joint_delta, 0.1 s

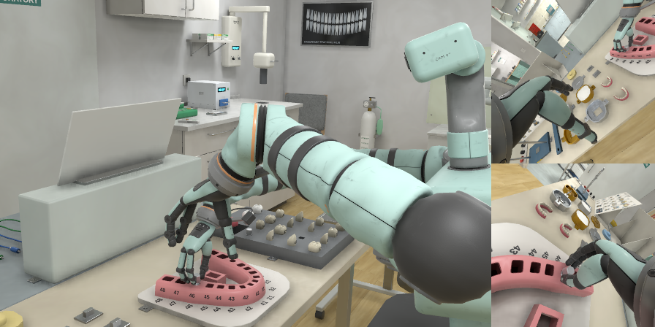R joints 93 21 -76 64 118 -58 -10, 549 112 62, -1 1 -100, 18 98 1, 19, tips 13 24 105, 20 54 105, 6 58 105. L joints 99 131 -67 137 124 -78 57, 348 370 267, 0 0 -100, -100 0 0, 81, tips 13 10 103, 18 -89 104, 3 -90 105. Torso joints 218. Base. Camera -62 946 556, 50 -84 -23, -86 -52 2

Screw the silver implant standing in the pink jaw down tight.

R485403604293661274205497t500499500i500496500m499494500 L500503498499501502496500 B500500500
